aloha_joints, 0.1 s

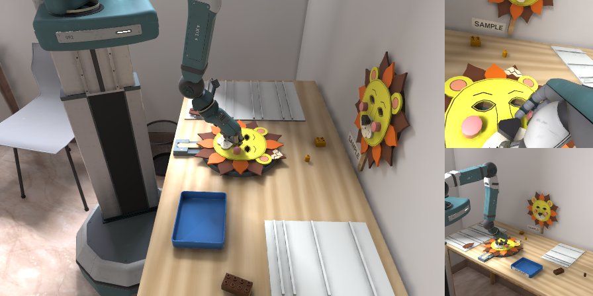R joints -60 74 117 -46 38, 242 381 53, -29 23 -93, 85 50 -14, 24, tips 15 20 124, 15 74 125, 6 43 74. Torso joints 834. Base. Camera 1035 75 695, -74 25 -62, 32 95 0
[-1.048, 1.298, 2.040, -0.795, 0.657, 0.25, 0.015, 0.020, 0.124, 0.015, 0.074, 0.125, 0.006, 0.043, 0.074, 0.834, 0.000, 0.000, 0.000]

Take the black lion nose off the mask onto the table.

[-1.045, 1.298, 2.039, -0.793, 0.654, 0.23, 0.015, 0.022, 0.124, 0.015, 0.072, 0.125, 0.006, 0.043, 0.075, 0.834, 0.000, 0.000, 0.000]
